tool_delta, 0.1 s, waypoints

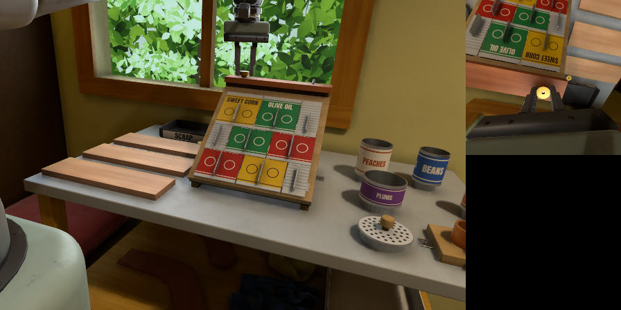R 36 78 859, 3 100 7, -100 3 4, 25. Base. Camera 326, 2 34 94, 100 -6 0

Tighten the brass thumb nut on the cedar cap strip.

R500499499499500521475 B501500500
